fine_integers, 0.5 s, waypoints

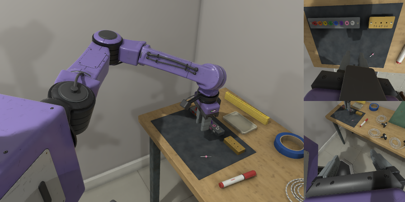R 301 23 1022, 13 69 -71, 99 -9 10, 94. L 351 583 831, -2 11 -99, 56 -82 -10, 28. Base. Camera 373 -122 1412, -24 78 -58, 96 29 0
30053,2284,102236,-18523,-17689,-8530,9400,35146,58324,83077,-29022,-8853,-218,2766,0,0,0

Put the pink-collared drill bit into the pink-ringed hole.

30098,2270,102228,-18527,-17682,-8525,9400,36929,50329,80553,-29697,-5155,9120,3066,9,-1,-1
